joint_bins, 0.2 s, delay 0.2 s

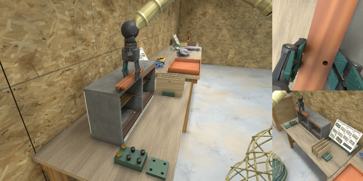R joints 124 13 29 84 140 53 133, 857 -120 359, -1 0 -100, 99 -16 -1, 50. Torso joints 797. Base. Camera 700 654 632, 15 -90 -42, -99 -16 -1

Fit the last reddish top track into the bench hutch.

126 128 128 127 127 127 128 91 128 128 128 128
